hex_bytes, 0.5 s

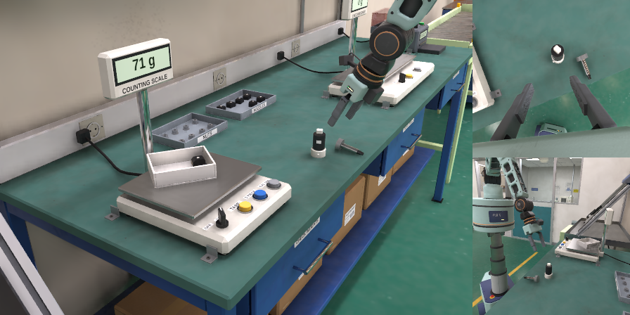R 240 400 1047, -32 89 34, 74 1 67, 60. Camera 528, -1 43 90, 100 2 0

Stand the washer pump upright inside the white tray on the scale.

8628A89B781F89F791400
